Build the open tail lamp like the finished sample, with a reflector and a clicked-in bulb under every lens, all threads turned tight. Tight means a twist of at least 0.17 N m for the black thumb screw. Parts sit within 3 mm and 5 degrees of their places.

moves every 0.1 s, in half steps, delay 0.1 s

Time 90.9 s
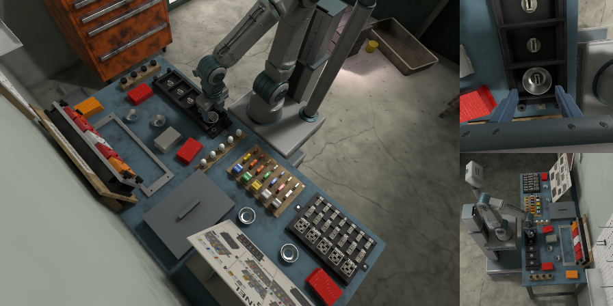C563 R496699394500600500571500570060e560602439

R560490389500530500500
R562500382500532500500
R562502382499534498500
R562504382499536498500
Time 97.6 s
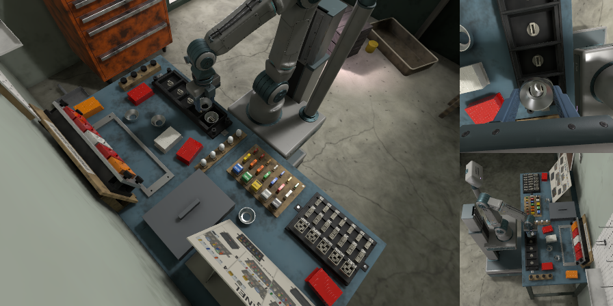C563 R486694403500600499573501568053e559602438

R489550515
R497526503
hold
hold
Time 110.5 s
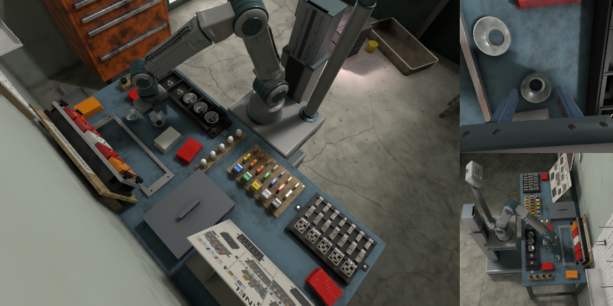C563 R442708393500600500569500572060e518609412

hold
hold
hold
R500514500500500500506
R500528500
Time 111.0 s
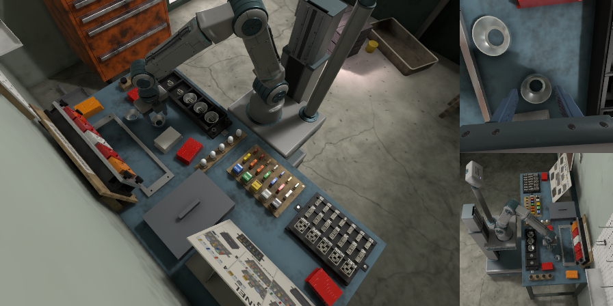C563 R442708393500600500569500572060e518609412

R500530500
R500520500
R500510500
hold
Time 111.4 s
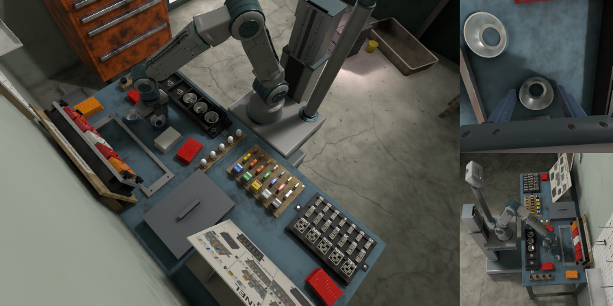C563 R442713393500600500569500572066e516610411

hold
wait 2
R500500500500500500480
hold
hold
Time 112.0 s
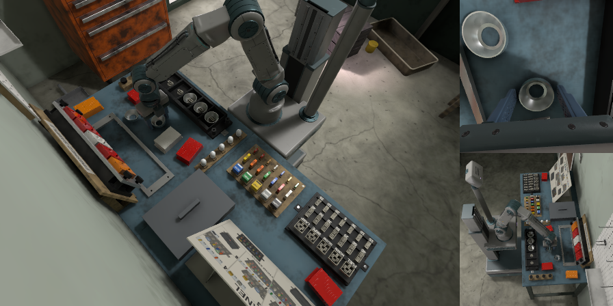C563 R442714393500600500569500572066e516610411

hold
R500484500
R500456500500500500493
R501422504500500500504
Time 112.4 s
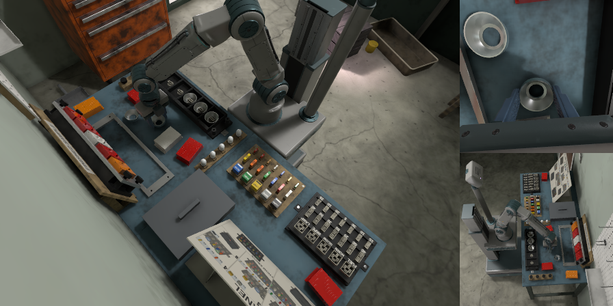C563 R442713393500600500569500572052e516610411

R505396512
R517402538
R536438580
R549476611
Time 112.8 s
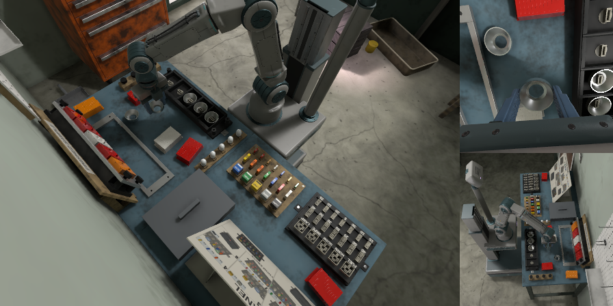C563 R444693398499600500569500572052e524606417

R555496621
R553508618
R549522611
R537540584
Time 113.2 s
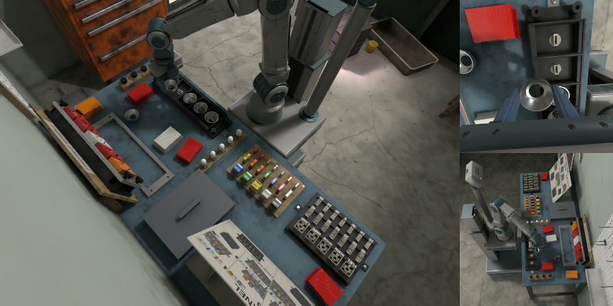C563 R455693422499600500569501572052e536602426

R522556544
R507552515
R501528502
hold
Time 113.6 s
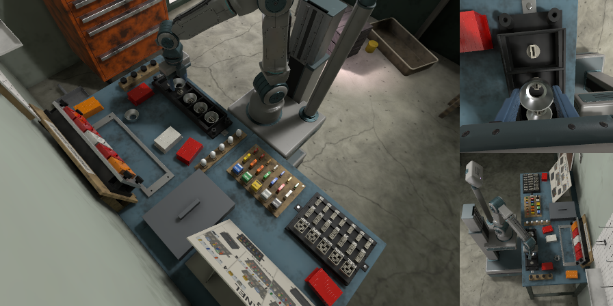C563 R458702431500600500569500572052e537602428

R500498500
hold
hold
R500520500
R500536500
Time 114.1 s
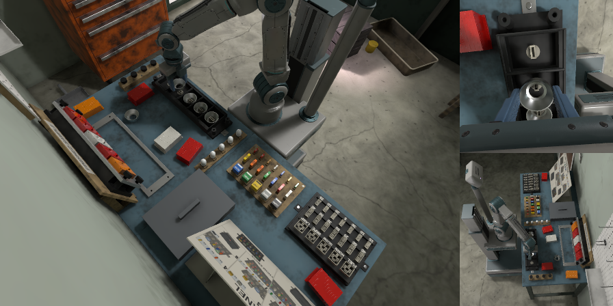C563 R458703431500600500569500572052e536602428

R500538500
R502526499
R500516500
R500512500
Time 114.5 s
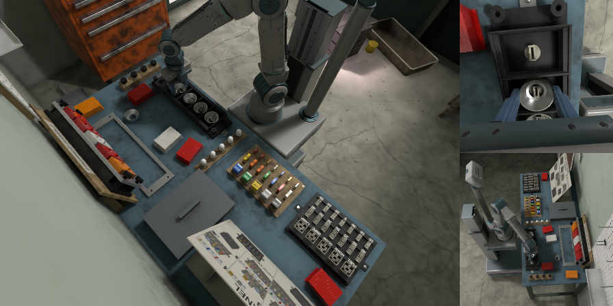C563 R459709431500600500569500572052e533603427

R500506500
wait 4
R502504499
hold
R503504497
hold
R502504499
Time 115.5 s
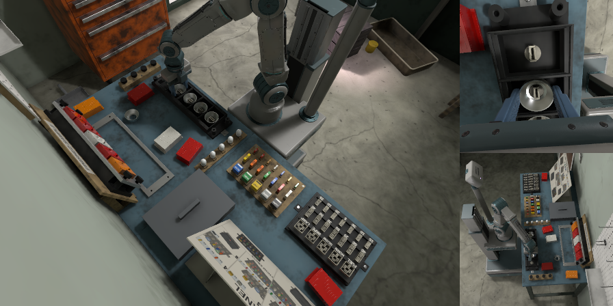C563 R458710431499600500569500572052e532603427

R498502501
hold
hold
hold
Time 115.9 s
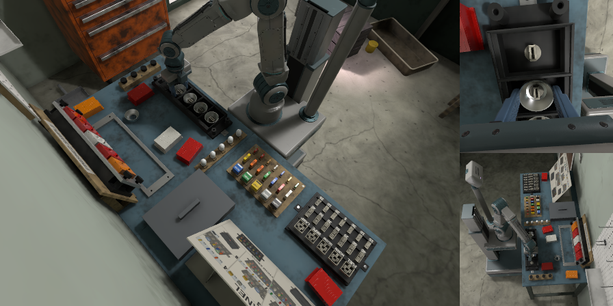C563 R459711431500600500569500572052e532603427

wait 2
R500502500499498498510
R500502500499498498508
R498500501500500500500
hold
R500482500
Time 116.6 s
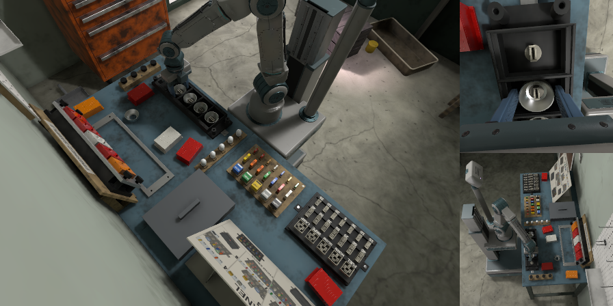C563 R458711431500600500569500572060e531603427

R500454500500502500500
R480438486500512500500
R445440460500528500500
R410462434500542500500
